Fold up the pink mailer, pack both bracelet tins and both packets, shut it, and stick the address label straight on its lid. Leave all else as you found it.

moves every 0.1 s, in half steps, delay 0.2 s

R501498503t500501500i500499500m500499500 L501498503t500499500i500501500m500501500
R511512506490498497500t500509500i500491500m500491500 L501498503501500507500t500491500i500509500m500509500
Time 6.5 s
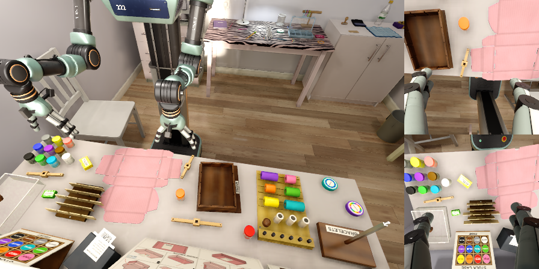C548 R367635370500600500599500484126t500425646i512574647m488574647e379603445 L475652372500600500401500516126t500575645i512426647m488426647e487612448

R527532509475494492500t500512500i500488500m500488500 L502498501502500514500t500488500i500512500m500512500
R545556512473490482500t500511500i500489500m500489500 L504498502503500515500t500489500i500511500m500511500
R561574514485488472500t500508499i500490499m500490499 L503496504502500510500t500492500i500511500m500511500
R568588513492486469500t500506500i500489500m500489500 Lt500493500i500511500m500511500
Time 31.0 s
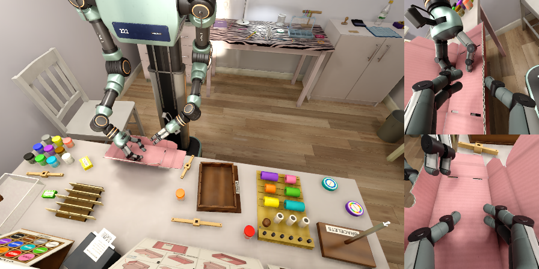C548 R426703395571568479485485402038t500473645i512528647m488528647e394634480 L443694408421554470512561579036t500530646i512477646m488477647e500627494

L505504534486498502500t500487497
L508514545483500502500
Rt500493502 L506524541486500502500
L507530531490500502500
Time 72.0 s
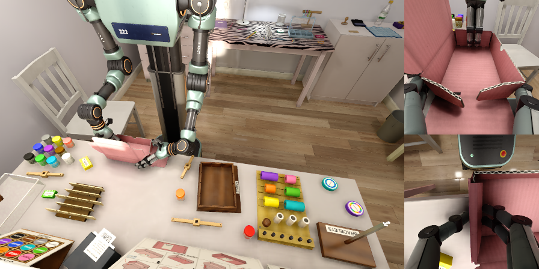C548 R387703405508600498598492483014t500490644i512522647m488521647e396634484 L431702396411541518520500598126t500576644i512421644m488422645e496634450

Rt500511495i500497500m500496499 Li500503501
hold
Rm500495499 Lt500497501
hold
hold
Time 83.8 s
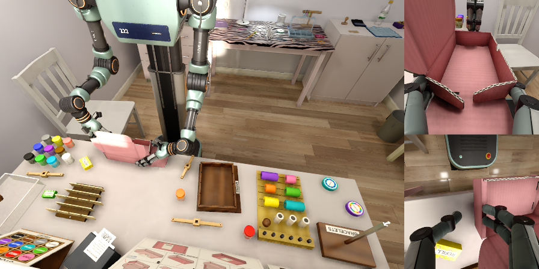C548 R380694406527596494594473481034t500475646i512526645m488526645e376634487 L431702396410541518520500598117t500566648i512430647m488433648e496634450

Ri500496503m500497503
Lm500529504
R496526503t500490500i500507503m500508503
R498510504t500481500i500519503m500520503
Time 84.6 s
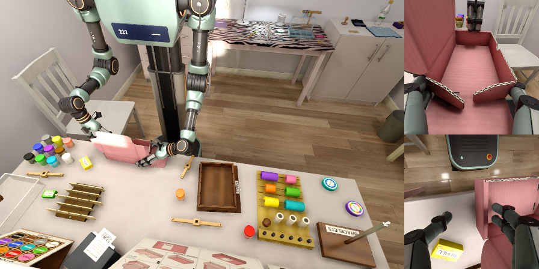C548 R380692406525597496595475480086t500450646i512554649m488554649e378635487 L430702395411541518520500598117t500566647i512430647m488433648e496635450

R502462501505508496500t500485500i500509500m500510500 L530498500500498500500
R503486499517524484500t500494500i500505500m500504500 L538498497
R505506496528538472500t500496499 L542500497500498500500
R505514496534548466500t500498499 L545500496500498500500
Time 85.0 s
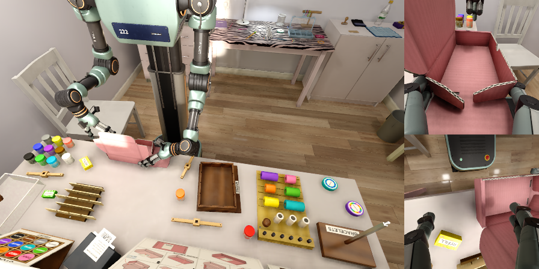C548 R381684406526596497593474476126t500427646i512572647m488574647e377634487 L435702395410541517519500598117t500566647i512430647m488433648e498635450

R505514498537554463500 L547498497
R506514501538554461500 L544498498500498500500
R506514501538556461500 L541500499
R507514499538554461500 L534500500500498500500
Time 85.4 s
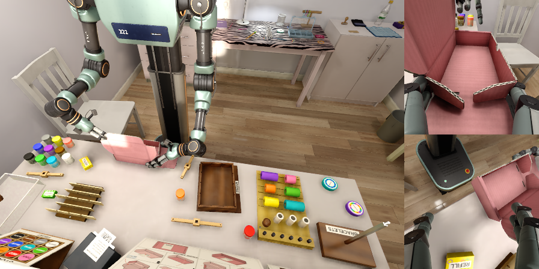C548 R382687405550587507570464439126t500425646i512574647m488574647e367633481 L444702394410541516518500598117t500566647i512430647m488433648e504635451

R509516500538554461500 L525498500
R509516500538556461500 L512498499
R508516502538556461500
R508514502537552463500
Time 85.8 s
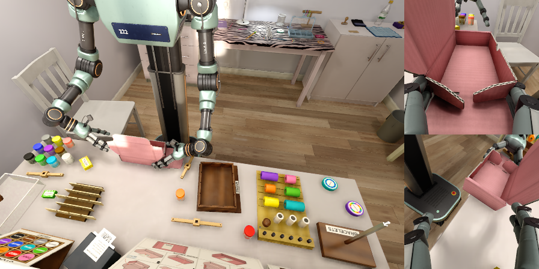C548 R385690405576565502525474407126t500425646i512574647m488574647e359631478 L450702394410541515517500599117t500566647i512430647m488433648e509634451

R508514502533546467500 Li500505502m500530504
R506510501526538475500
R505506503517526484500
R504502502
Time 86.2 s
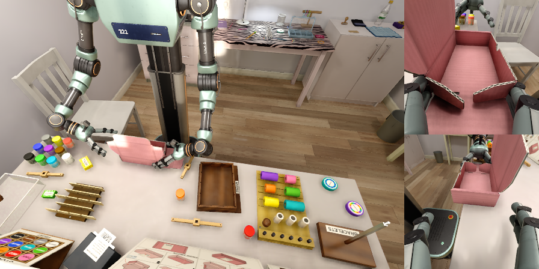C548 R386693405588546488488496401126t500425646i512574647m488574647e357631479 L450702394410541515517500599117t500566647i512429647m488433648e509634451

R502500501501502498500
hold
hold
L501498503t500490502i500503501m500515503
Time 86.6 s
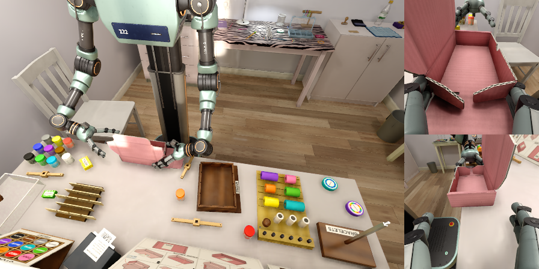C548 R387693404589544485483500401126t500425646i512574647m488574647e357631480 L450702394410541515517500599117t500566647i512429647m488433648e509634451

Lt500499500i500500501m500500501
Lt500501500i500498500m500499500
Lt500502500i500498499m500498500
Lt500503501i500498499m500497500
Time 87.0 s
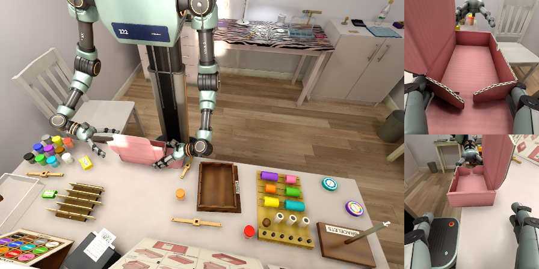C548 R387693404589544485484500401126t500425646i512574647m488574647e357631480 L450702394410541515517500599122t500567647i512427647m488431647e509634451

Lt500507498i500493496m500492497
Lt500516493i500488493m500488494
Lt500514493i500491495
Lt500508495i500497498
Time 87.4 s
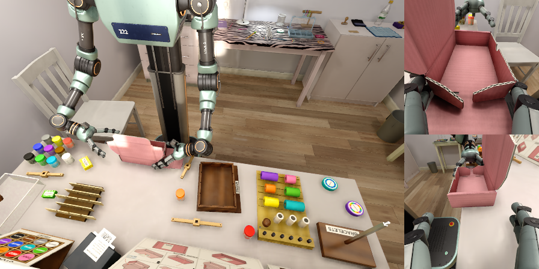C548 R387693404589544485484500401126t500425646i512574647m488574647e357631480 L450702394410541515517499599126t500576645i512420643m488424645e509634451

hold
hold
hold
hold
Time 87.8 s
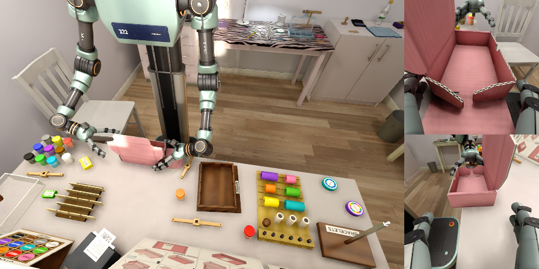C548 R387693404589544485484500401126t500425646i512574647m488574647e357631480 L450702394410541515517499599126t500584640i512417641m488417641e509634451

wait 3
Rt500498499i500501499m500502499
Rt500491495i500509496m500509496
Rt500481488i500519489m500519489
Rt500477483i500524485m500524485
Rt500481485i500520486m500520486
hold
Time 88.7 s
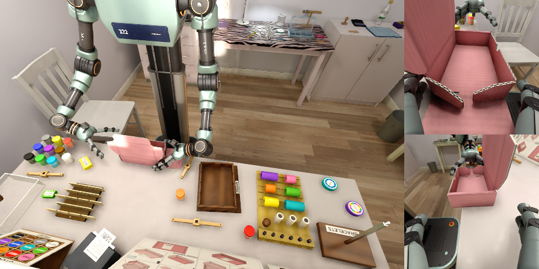C548 R387693404589544485484500401126t500409635i512590638m488590638e357631480 L450702394410541515517499599126t500584640i512417641m488417641e509634451

hold
hold
hold
R518512500t500508507i500491505m500491505 L522496498497500496500
R536524496t500512510i500487508m500487508 L544492494498500495500
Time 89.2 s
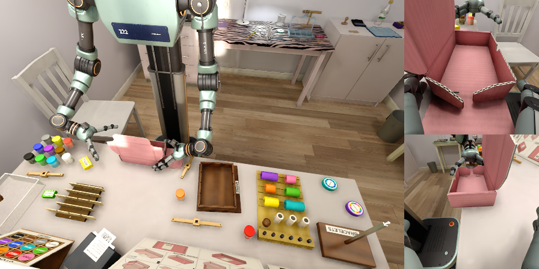C548 R387693404589544485484500401126t500398626i512602629m488602629e357631480 L450702394410541515517499599126t500584640i512417641m488417641e509634451

R546530494t500512510i500488508m500487508 L562480489498500495500
R547530493t500514510i500489507m500488508 L566466485500500496500
R545524492t500509506i500488508m500488508 L555452481499500493500
R541518494t500507504i500493504m500495503 L538440475499500488500
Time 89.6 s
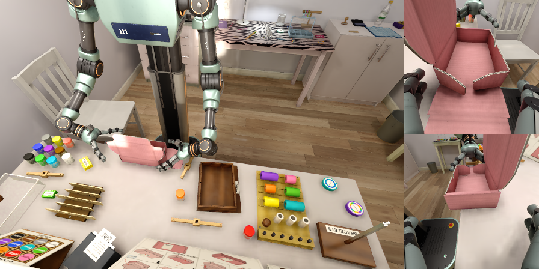C548 R394699404589544485484500401126t500409636i512590637m488589637e364633477 L459699392412544515517500599126t500584640i512417641m488417641e517633452

R539510495t500505503i500495503m500495503 L523432469498500486500
R537504494t500503502i500498501m500499501 L514432469499500484500
R537500494t500509504i500493503m500493503 L512430468499500484500
R533498497t500501500i500499500m500499500 L512436468501500485500
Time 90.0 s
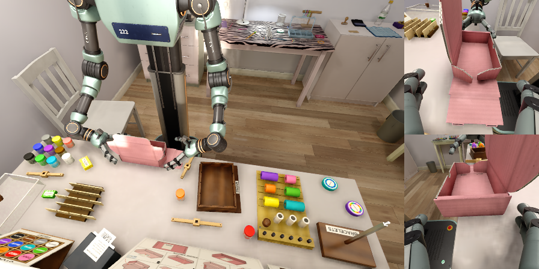C548 R402702402589544485484500401126t500418642i512581642m488581642e369634475 L467688386416552515517499599126t500584640i512417641m488417641e523632452

R521498499t500508503i500493503m500493503 L508460480500500491500
Rt500497499i500502500m500502500 L504482493
Rt500502501i500498501m500498501
Rt500495498i500503499m500503499 L498498504
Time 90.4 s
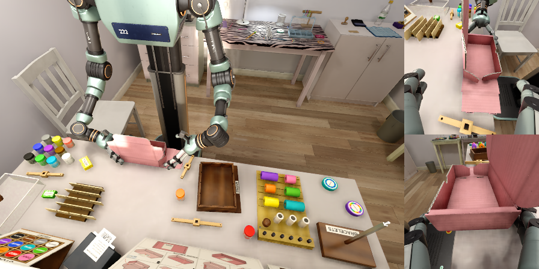C548 R408702401589544485484500401126t500425644i512576645m488576645e372634475 L469677380421559515516498599126t500584640i512417641m488417641e525631450

Rt500497499
hold
hold
R500500500
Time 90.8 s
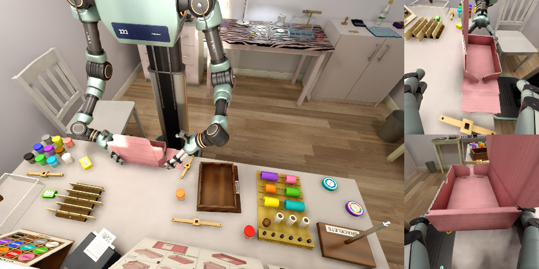C548 R408702401589544485484500401126t500420643i512579644m488579644e372634475 L469677381421559515516498599126t500584640i512417641m488417641e525631450

hold
hold
hold
R499496502t500512503i500492503m500492503 L504472488499502493500t500492505i500507505m500508505
Rt500515503i500488503m500488503 L508444475498502486500t500489505i500511505m500511505
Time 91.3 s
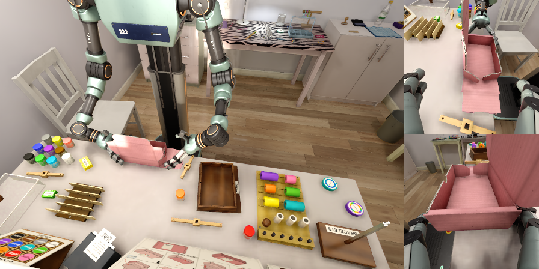C548 R408702401589544485484500401126t500420643i512579644m488579644e372634475 L469677381421559515516498599126t500584640i512417641m488417641e525631450

Rm500489502 L507430470499500484500t500489505i500512505m500512505
R498498504t500505500i500488500m500488500 L498438478500500487500t500492502i500512502m500511502
R496498503t500500501i500497501m500498501 L481446488500500491500i500513501m500513501
Rt500511504i500493503m500493503 L471454496t500497500i500512500m500512500
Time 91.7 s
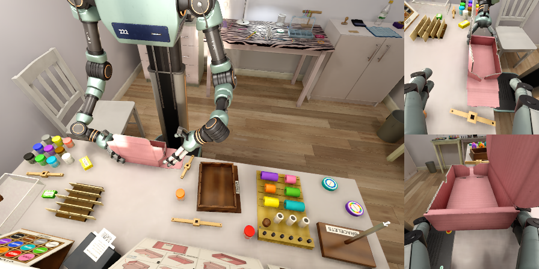C548 R408702401589544485484500401118t500432645i512567646m488567646e372634475 L470666375427567515517496599125t500572645i512430647m488430647e526630445

Rt500523505i500488504m500486504 L464462504499500497500t500494500i500511500m500511500
R499496502t500525505i500483504m500483504 L463466506t500490500i500511500m500511500
Rt500525503i500480503m500480503 L462472507t500490500i500511500m500511500
R498498504 L467476508t500490500i500511500m500511500
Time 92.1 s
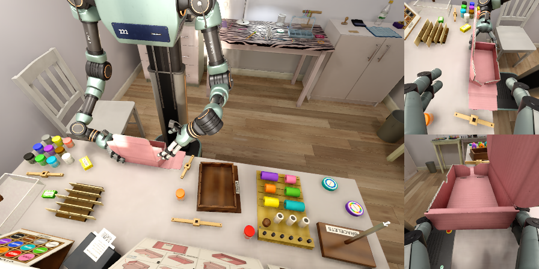C548 R407702401589544485484500401116t500434647i512567647m488567647e372634475 L463658375429569515517496599103t500565646i512445647m488445647e521631443

L478484507t500491500i500511500m500511500
R499498502m500480503 Lt500491500i500512500m500511500
Lt500491500i500512500m500512500
Lt500491500i500512500m500512500
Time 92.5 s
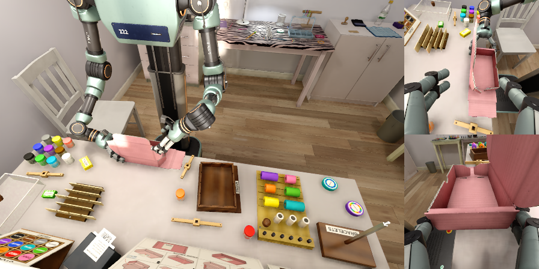C548 R407702401589544485484500401115t500434646i512566647m488566647e372634475 L459655376429569515517496599078t500553646i512458647m488458647e516632443

Lt500490500i500512500m500512500
Lt500490500i500505500m500505500
Lt500489500i500505500m500505500
Lt500488500
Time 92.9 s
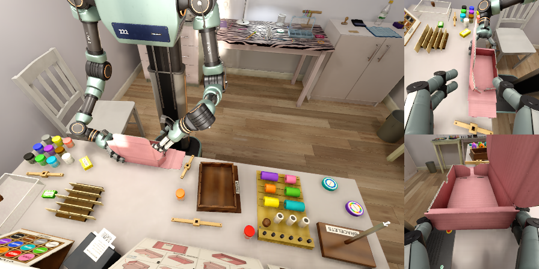C548 R407702401589544485484500401115t500434646i512566647m488566647e372634475 L459655376429569515517496599053t500541646i512471647m488471647e516632443

Lt500495500
Lt500493498i500507498m500507498
L494498503t500495500i500501500m500501500
L474500507499502502500t500492499i500505499m500505499
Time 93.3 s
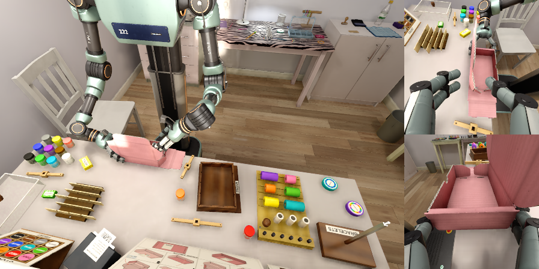C548 R407702401589544485484500401115t500434646i512566647m488566647e372634475 L459655376429569515517496599040t500531645i512475647m488475647e516632443

L453504512497504501500t500498501i500497501m500498501
L443508513497504501500m500498500
L441510514497502501500
L446512513498502499500
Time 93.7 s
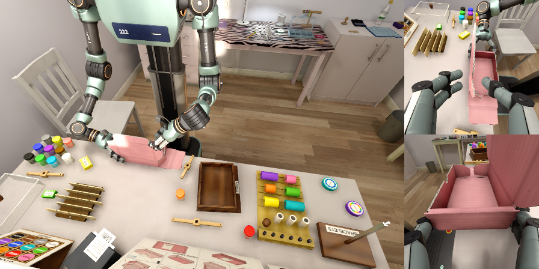C548 R407702401589544485484500401115t500434646i512566647m488566647e372634475 L451656377428568515519498598034t500527646i512475647m488476647e507634445

L453514512
L456514511
L463512510
L481506506
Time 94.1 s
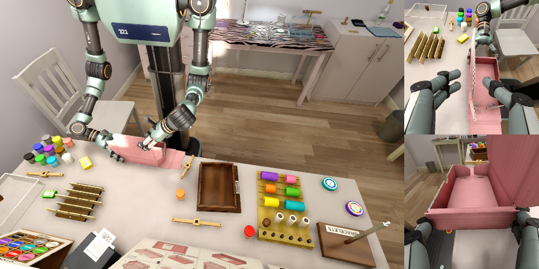C548 R407702401589544485484500401115t500434646i512566647m488566647e372634475 L440659380429568516520498598036t500527646i512474647m488474646e494634448

hold
L502498501
hold
hold
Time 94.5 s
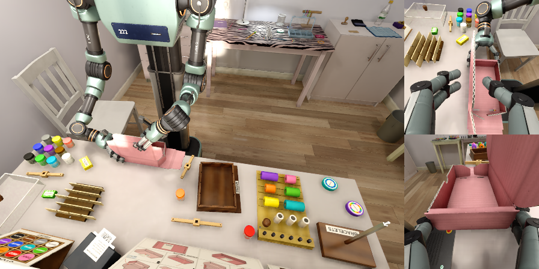C548 R407702401589544485484500401115t500434646i512566647m488566647e372634475 L438660380429569515519498598036t500527646i512474647m488474646e492634449

hold
hold
L502496501
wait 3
Lt500494500i500506500m500505500
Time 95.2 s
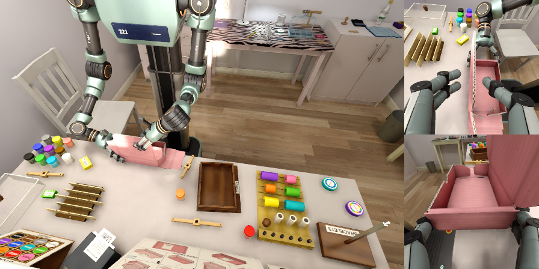C548 R407702401589544485484500401115t500434646i512566647m488566647e372634475 L438659380429569515519498598036t500527646i512474647m488474646e492634448

hold
Lt500494499
Lt500494499i500506499m500505500
Lt500494500i500506500m500505500
Lm500505500
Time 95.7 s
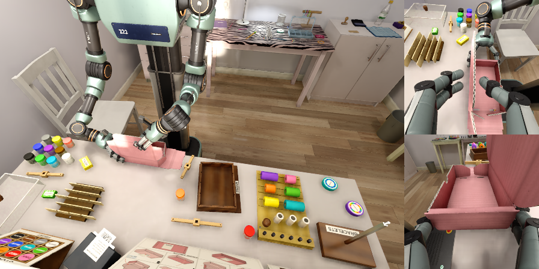C548 R407702401589544485484500401115t500434646i512566647m488566647e372634475 L438659380429569515519498598023t500520645i512480647m488479646e492634448

Lt500496500i500505500m500505500
Lt500495500i500506500m500505500
Lt500495500i500506500m500505500
Lt500495500i500505500m500505500
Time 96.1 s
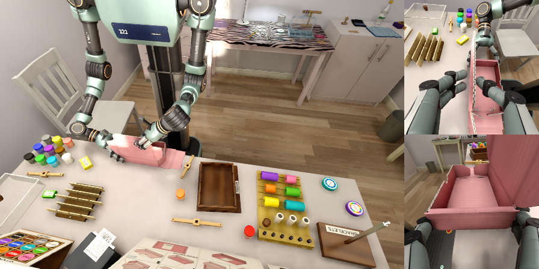C548 R407702401589544485484500401115t500434646i512566647m488566647e372634475 L438659380429569515519498598011t500514645i512487647m488485647e492634448

Lt500495500i500506500m500505500
Lt500495500i500506500m500505500
Lt500499500m500505500
Lt500498499i500503499m500503500
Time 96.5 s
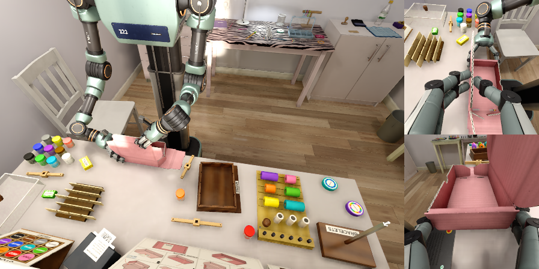C548 R407702401589544485484500401115t500434646i512566647m488566647e372634475 L438659380429569515519498598001t500509646i512492647m488491647e492634448

L501500503t500489495i500509496m500506497
Lt500480490i500514493m500511494
Lt500476487i500518491m500515492
L503498504495500502500t500478487
L503498508478500504500t500478487i500518490
L503500515462500507500
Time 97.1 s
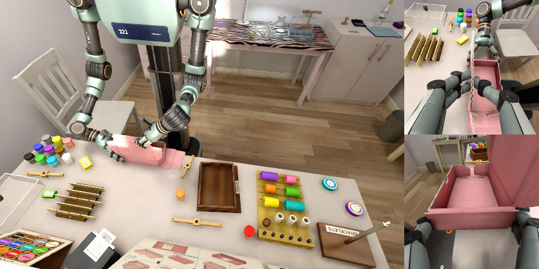C548 R407702401589544485484500401115t500434646i512566647m488566647e372634475 L438660380429568515519498598000t500508645i512494647m488493646e492634448

L504500518452500509500i500519490
L506502519450500510500
L504504518450500510500
L503506515452500509500
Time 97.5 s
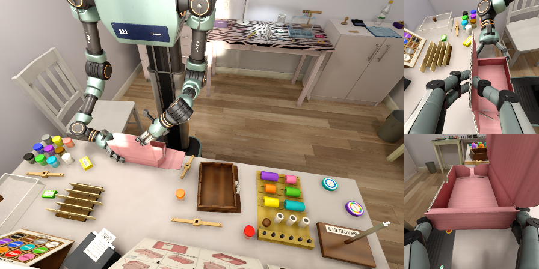C548 R407702401589544485483500401115t500434646i512566647m488566647e372634475 L438660383424565494518530594000t500507645i512492647m488494646e493635464

Rt500523503i500480504 L504508513452500509500t500479489i500522489
L503510511452500509500
L502514501450502510500t500480489i500525488
L498518486450502510500
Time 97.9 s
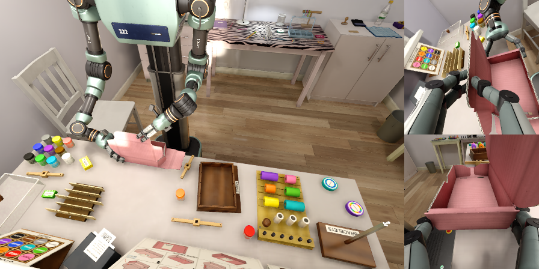C548 R407702401589544485483500401115t500434646i512566647m488566647e372634475 L439660385420554473515560578000t500506645i512489648m488495646e495632479

L495524470451500508500i500527486m500513494
L493532461451500508500
L494536463452500506500
L496538469452500506500t500482491i500528486m500514493
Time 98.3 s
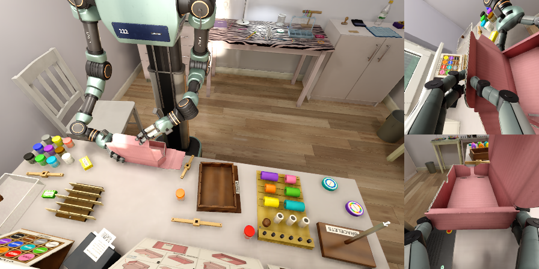C548 R407702401589544485483501401115t500434646i512567647m488566647e372634475 L437663379417535457509585552000t500505644i512489648m488494646e498632482

L498540474452500509500
L498536478455500508500
L498530486459500506500t500482490i500525487m500516492
L500522491466500505500
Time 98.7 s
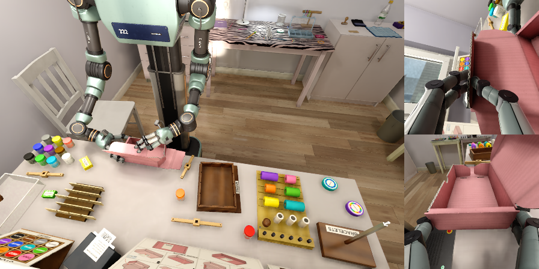C548 R407702401589544485483501401116t500434646i512567647m488566647e372634475 L436669373415513449503598520000t500506645i512491648m488493646e498633477

L502514496
hold
L504504502500500500500
hold
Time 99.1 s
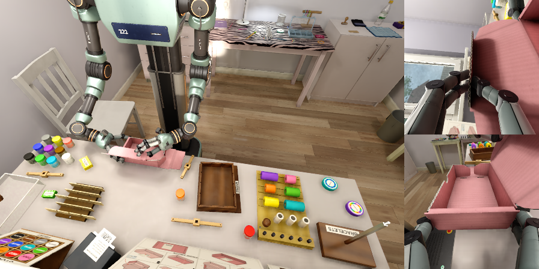C548 R407702401589544485483501401116t500434646i512567647m488566647e372634475 L436671372415503447501600505000t500506645i512491648m488493646e498634473

hold
hold
L503490508522502496500t500488494i500516493m500511495
L503478515543502491500t500497499i500504499m500503499
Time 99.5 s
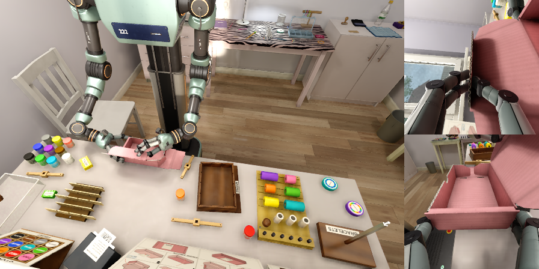C548 R407702401589544485483501401116t500434646i512567647m488566647e372634475 L436671372415503447501600505000t500506645i512491648m488492646e498634473

L506470523556500488500t500501500i500499500m500499500
L507468526557500489500t500502500i500498500m500498500
Ri500478504 L508466529557500489500t500503499i500497499m500497499
L513468532556500488500t500506499i500496499m500495499
